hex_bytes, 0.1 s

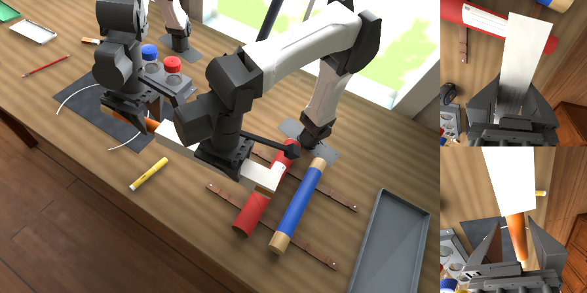R -128 516 397, -4 98 -19, -42 -19 -89, 55. L 88 519 278, 5 100 -3, -45 -1 -89, 44. Camera 646, 7 83 55, 100 -8 0

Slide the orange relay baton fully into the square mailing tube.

6E38177D97ED8BE834438800800800800800800780
